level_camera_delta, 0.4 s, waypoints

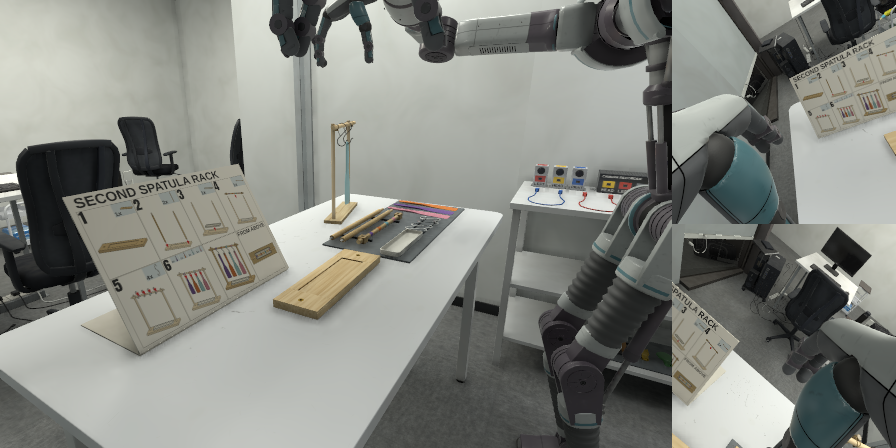R 21 -102 1029, 3 100 -1, -95 3 31, 101, tips 22 -3 153, 30 118 155, 6 119 154. L 26 -63 431, 0 100 0, 96 0 -28, 119, tips 21 14 152, 30 -130 154, 6 -130 154. Base. Camera 420, 0 30 95, 100 1 0

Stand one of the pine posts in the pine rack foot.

R505586543498506496467t500518500i500484500m500482500 L500499500500500501500 B500500500
